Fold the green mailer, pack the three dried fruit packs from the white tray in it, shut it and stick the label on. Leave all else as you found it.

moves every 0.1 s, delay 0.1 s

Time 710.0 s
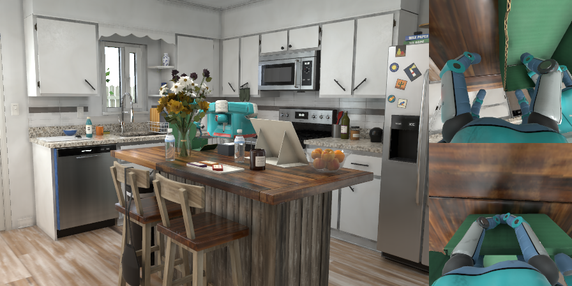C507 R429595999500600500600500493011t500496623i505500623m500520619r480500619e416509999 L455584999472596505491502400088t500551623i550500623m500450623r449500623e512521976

Rm503485491r512502494
Rt500529476i463500463m503481488r517502491
Rt500532472i460500457m502477485r521502488
Rt500534468i459500451m502473481r525502484
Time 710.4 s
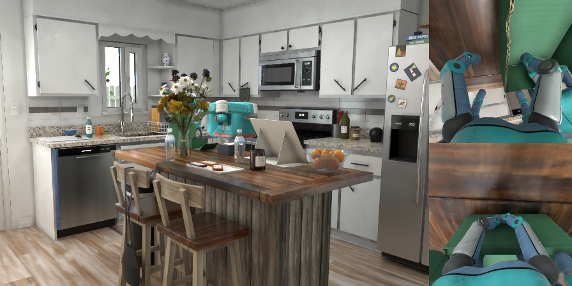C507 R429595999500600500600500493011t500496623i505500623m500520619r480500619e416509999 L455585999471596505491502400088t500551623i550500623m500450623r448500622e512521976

Rm502473481r525502484 L501504500r503500502
Rm502473481r525502484 L501506499
Rm502473481r525502484 L501508499
R501498500500500500500m502473481r525502484 L501511498r504500502
Rm502473481r525502484 L502513498
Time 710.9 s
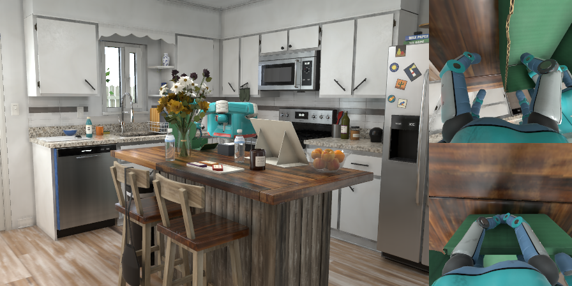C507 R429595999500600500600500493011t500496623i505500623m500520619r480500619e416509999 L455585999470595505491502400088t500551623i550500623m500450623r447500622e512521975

Rm502473481r525502484 L502515497r506500503
Rm503473481r525502484 L502515496
Rm503473481r525502484 Lr510500503
Rm503473481r525502484 Lr512500503
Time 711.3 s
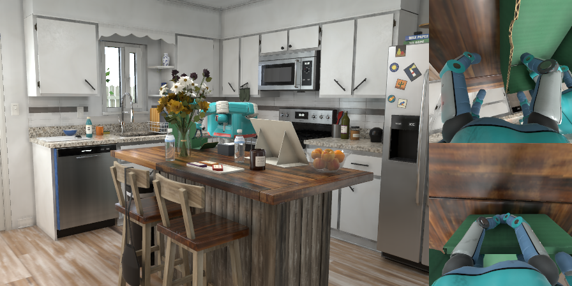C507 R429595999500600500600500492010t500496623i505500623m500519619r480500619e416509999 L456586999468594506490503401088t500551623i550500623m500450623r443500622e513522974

Rm503473481r525502484 Lr513500503
Rm503473481r525502484 Lr515500503
Rt500521485i472500477m502484491r515502493 Lr516500503
R502498499t500502499i497500499m500498500r502500500 Lr517500503
Rt500499500i501500500m500501500r499500500 Lr518500504
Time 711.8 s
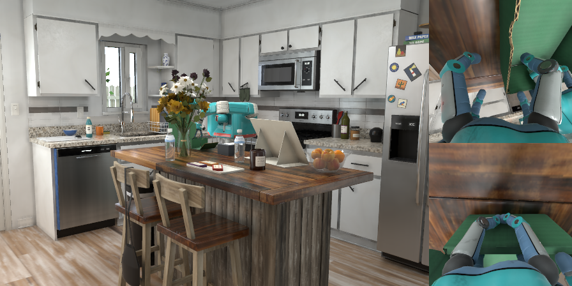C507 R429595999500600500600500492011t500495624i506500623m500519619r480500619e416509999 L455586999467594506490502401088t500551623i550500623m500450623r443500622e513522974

R501499500t500498500i502500500m500503500r497500500 Lr519500503
R500499500t500497499i502500499m500504500r496500500 Lr520500503
R499499501t500491498i509500498m500509501r491500501 Lr521500502
R498499501t500479498i520500498m500519503r482500503 Lr521500502
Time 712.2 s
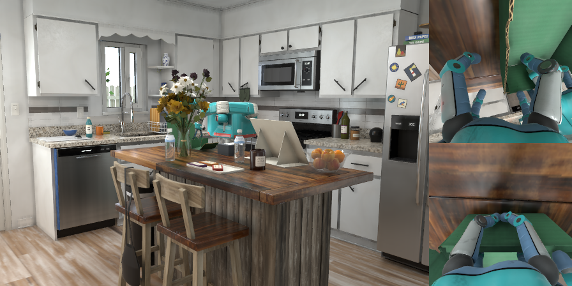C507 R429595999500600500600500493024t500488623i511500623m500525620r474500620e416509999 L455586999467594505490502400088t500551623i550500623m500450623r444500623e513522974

R497500502i520500499m500516504r485500503 Lr522500502
R496500502t500489500i513500500m500510503r492500502 Lr523500502
Rt500498500i504500501m500501501r500500501 Lr524500501
Rm500496501r504500501 Lr524500501
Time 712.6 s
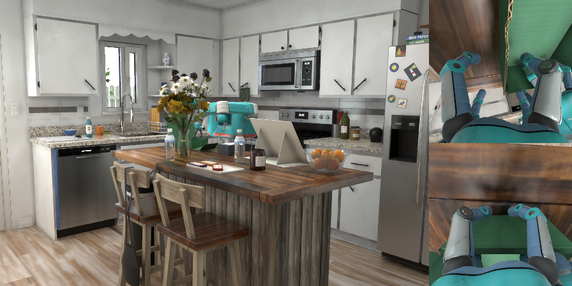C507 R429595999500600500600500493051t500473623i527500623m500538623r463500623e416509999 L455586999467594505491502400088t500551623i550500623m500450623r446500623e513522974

R500500499m500494500r506500500 Lr525500501
R501499498m500493500r507500500
R500499498m500493500r507500500 L501514498r525500500
Rm500493500r507500500 Lr525500500
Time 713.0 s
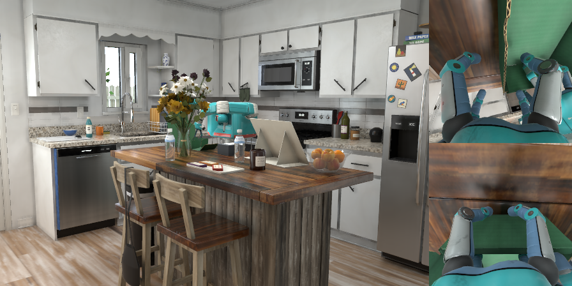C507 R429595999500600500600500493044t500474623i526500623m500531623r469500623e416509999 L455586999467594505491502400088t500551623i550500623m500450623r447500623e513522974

R497500502 Lr525500500
R497500503m500496500 Lr525500500
R497500503m500498500 Lr525500500
R497500502 Lr526500500
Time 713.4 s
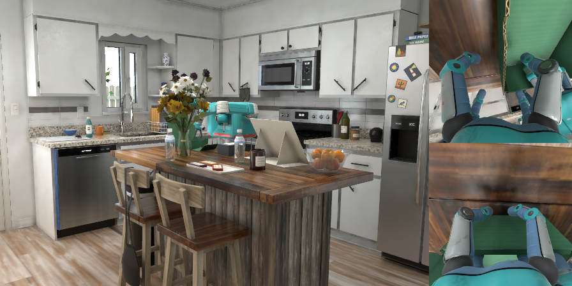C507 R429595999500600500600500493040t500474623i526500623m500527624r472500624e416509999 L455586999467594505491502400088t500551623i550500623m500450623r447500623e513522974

Rr503500500
Rm500497499
Rr504500499
Lr527500499
R498500501r505500499
R500500499m500496499r505500499
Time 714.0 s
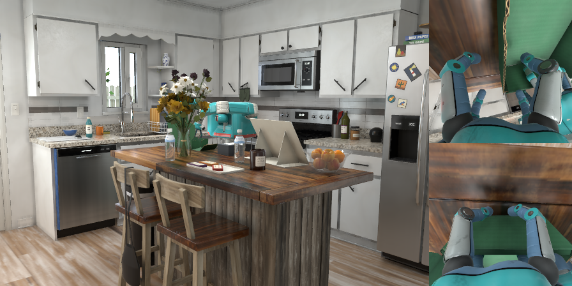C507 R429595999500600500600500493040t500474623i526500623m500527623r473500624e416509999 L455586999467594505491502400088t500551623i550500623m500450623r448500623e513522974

R501500498 Lr527500499
R500500498r505500498 Lr527500499
R499499500 Lr527500499
R498499502m500501500 Lr528500499
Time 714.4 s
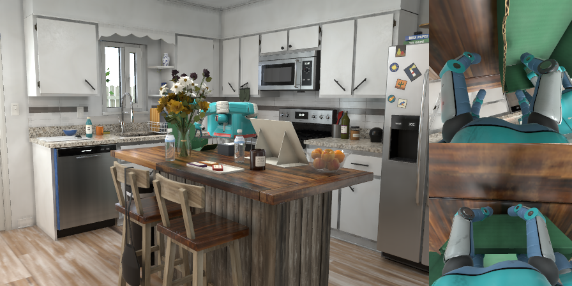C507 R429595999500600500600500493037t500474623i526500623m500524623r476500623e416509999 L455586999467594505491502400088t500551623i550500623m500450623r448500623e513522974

R497499503r502500499
R496499503
hold
R497500502
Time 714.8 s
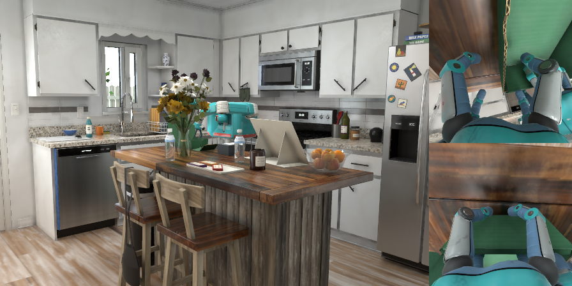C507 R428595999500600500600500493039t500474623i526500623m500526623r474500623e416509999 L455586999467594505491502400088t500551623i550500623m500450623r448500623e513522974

hold
Lr529500499
hold
Rm500499500 L503513499
R498499500 L502510499
R499499499r503500500 L501507500
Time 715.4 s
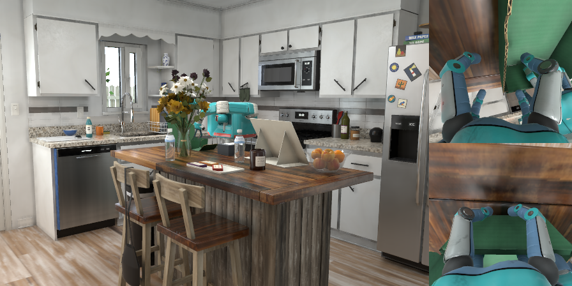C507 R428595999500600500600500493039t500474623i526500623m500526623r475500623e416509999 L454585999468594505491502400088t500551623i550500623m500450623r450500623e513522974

R500499499 L502503500
R500499499 L503501501r527500498
L503500501
Rr501500500 L503500501r522500497
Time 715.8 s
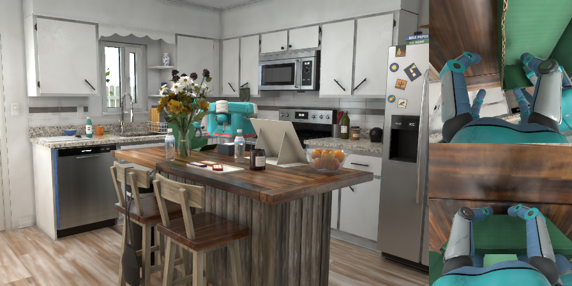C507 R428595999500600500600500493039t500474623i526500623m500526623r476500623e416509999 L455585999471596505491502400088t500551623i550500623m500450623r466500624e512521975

Rr499500500 Lr496500500
Lr479500501
Rr498500500 L501498501r476500501
hold
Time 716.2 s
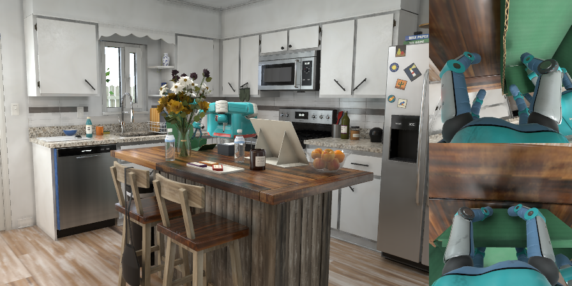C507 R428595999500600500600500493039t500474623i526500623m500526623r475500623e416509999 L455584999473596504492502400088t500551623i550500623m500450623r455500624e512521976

hold
Rr499500500
Lr498500500
hold
R501500501 L501500501
hold
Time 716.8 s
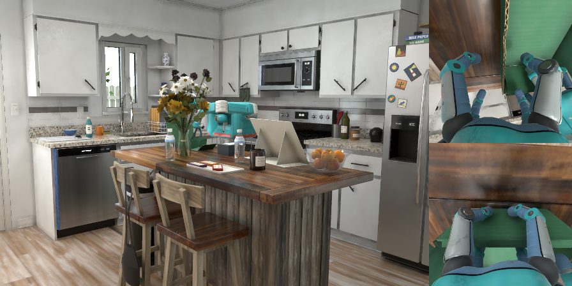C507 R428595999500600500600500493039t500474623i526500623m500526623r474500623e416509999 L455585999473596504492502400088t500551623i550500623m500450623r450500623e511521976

R501499501
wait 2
R501499501t500504500i495500500r505500500 L501495500
R500500502 L501492499500501500500
Ri499500500r502500500 L501491500
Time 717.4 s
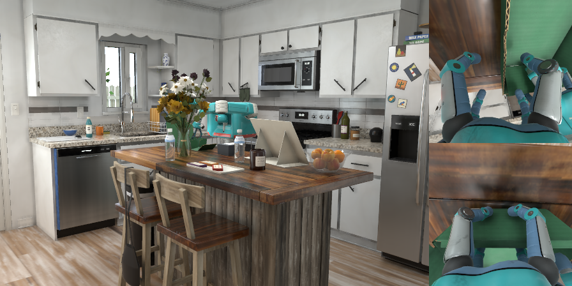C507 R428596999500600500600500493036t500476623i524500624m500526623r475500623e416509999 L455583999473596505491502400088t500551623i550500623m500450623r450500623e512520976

Rt500501499i496500498m500495499r504500498 L500492501
R500499502t500504498i491500496m500490497r509500496 L499494503
Rt500508496i485500493m500485494r515500493 L498496504
Rr513500495 L498498504
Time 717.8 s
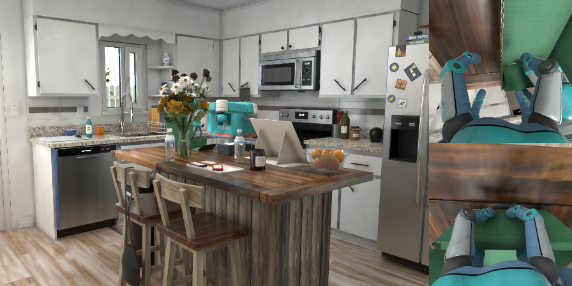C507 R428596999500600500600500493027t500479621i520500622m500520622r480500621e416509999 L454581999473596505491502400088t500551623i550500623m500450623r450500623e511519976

R500498501t500507497i488500495m500490496 L498499503
R500498501t500504499i492500497 L498499503
R500498502 L499499503
Ri494499498
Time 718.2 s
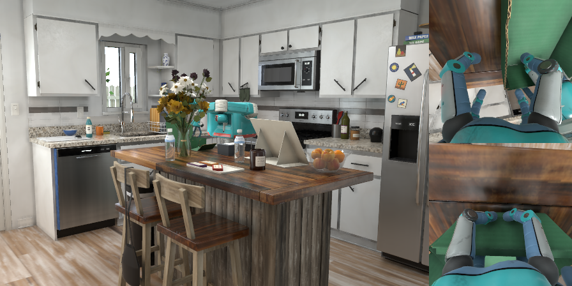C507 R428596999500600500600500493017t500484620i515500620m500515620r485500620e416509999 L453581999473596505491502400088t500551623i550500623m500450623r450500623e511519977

Rr505499498
Ri494499497r505499498
Ri494499497r504499498
Ri493499497r504499498
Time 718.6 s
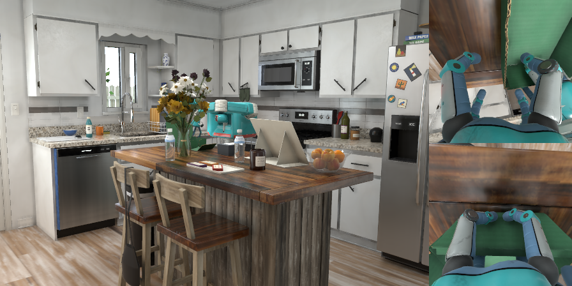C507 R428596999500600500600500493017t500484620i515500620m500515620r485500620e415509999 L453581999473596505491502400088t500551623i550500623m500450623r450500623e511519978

Rt500502499i494499497r504499498 L500498501
Ri494499497r504499498
Ri494498497r504498498
Ri494498497r504498498 L501499501
Ri494498498r504498499 L497501502
Ri494498498r504498499 L493502502
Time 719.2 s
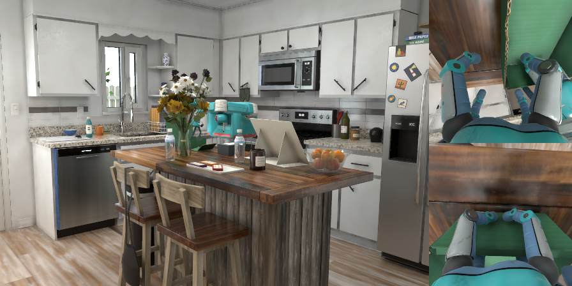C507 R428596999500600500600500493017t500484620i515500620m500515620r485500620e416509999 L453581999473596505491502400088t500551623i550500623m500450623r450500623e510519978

Ri494498498r504498499 L495503502
Ri494498497m501496498r505498498 L498504501
Ri494498497m501496498r505498498 L500505501
Ri494498497m501496498r504498498 L501505501
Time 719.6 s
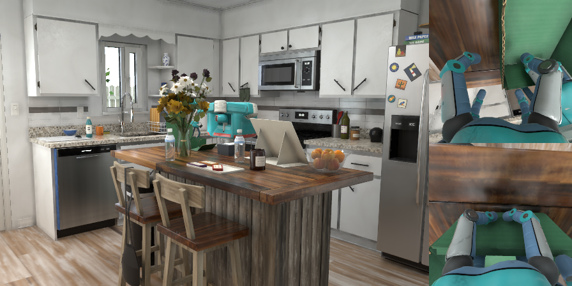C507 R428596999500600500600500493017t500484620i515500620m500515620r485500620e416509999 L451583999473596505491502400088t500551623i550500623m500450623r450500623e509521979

Rt500503499i494498497m501496498r504498498 L501506501
Ri494497497m501496498r504497498 L501506500
Ri494497497m501496498r505497498 L501505500
Ri494497497m501496498r505497498 Lr503500500
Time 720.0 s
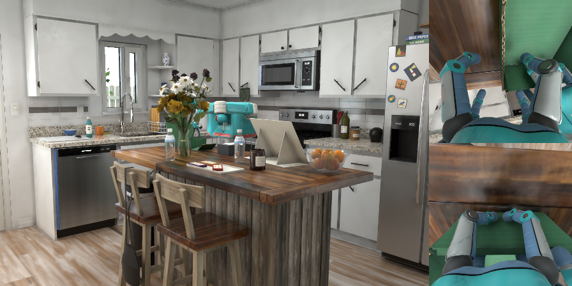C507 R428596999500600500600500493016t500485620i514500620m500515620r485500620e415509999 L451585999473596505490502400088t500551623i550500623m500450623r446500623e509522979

Ri494497497m501496498r505497498 Lr504500500
Ri494497497m501496498r505497498 Lr505500501
Ri494497497m501496498r505497498 L501500500
Ri494497497m501496498r505497498 L501497500r506500501
Ri494497497m501496498r505497498 L501494501
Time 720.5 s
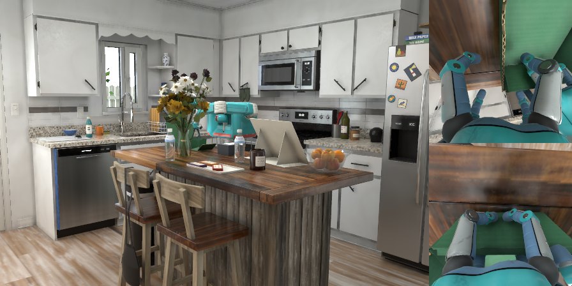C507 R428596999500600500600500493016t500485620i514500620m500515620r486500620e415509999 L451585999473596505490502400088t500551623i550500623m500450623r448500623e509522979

Ri494497497m501496498r504497498 L501493500
Ri494497497m501496498r504497498 L502493499r505500501
Ri494497497m501496498r504497497 L503495498
Ri494497498m501496499r504497498 L503498498r501500500
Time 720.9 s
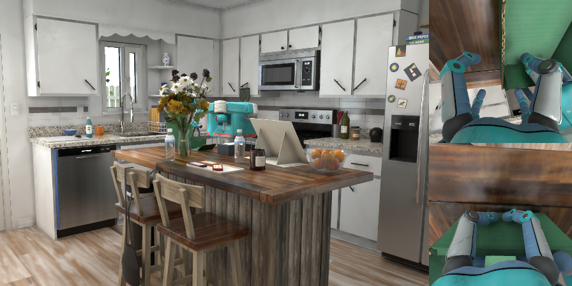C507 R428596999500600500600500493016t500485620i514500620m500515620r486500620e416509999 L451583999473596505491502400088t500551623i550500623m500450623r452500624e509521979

Ri494497498m501496499r504497498 L502502499r499500500
Ri495497497m501496498r504497498 L501505500
Ri495497497m501496498r504497498 L501506500r499500500
Ri495497497m501496498r505497498 L501507500
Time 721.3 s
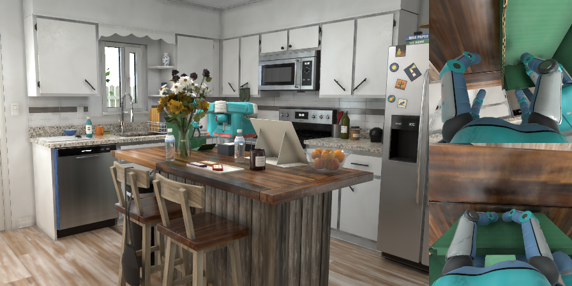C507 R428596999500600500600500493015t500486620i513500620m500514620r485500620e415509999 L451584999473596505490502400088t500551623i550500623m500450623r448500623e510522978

Ri495497498m501496498r505496498
Ri495496498m501496498r504496498 Lr504500500
Ri495496498m501496498r504496498
Ri495496497m501496498r504496498 Lr506500500
Ri495496497m501496498r504496498 Lr507500501
Ri495496497m501496498r504496498 L501498501r508500501
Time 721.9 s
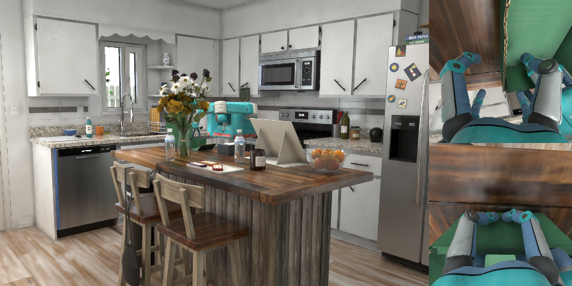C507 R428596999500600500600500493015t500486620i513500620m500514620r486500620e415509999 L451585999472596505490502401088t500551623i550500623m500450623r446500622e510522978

Ri495496497m501496498r504496498 L500495501
Ri495496498m501496498r504496498 L501493500r508500501
Ri495496497r504496498 L502492499
Rt500502499i495496498m501496498r504496498 L503495499
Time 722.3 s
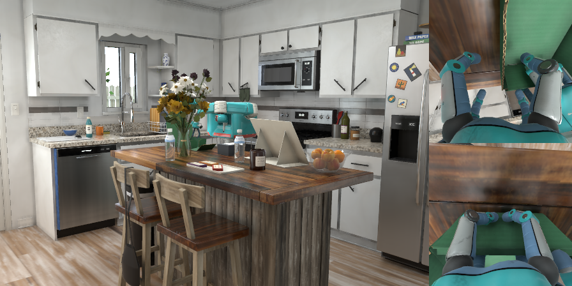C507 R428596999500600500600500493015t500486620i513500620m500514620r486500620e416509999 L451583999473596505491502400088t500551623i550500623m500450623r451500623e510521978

Ri495496498m501496498r504496499 L503498499r501500500
Ri495496498m501496498r504496499 L502502499r497500500
Ri495496497m501496498r504496498 L501505500r496500500
Ri495496497m501496498r504496498 L501507500r496500500
